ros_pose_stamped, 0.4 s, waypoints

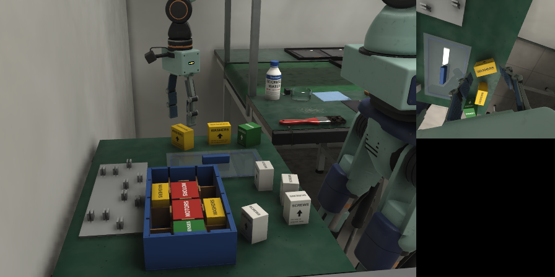R 491 -211 854, 0 0 -100, 54 -84 0, 76. Camera 530 822 1217, -10 -92 -39, -99 11 0
pose: {position: {x: 0.4910, y: -0.2105, z: 0.8539}, orientation: {x: -0.960, y: -0.280, z: 0.000, w: 0.001}}
gripper: {position: 0.0757}

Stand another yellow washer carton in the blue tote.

pose: {position: {x: 0.4924, y: -0.2096, z: 0.8278}, orientation: {x: -0.959, y: -0.284, z: 0.000, w: 0.000}}
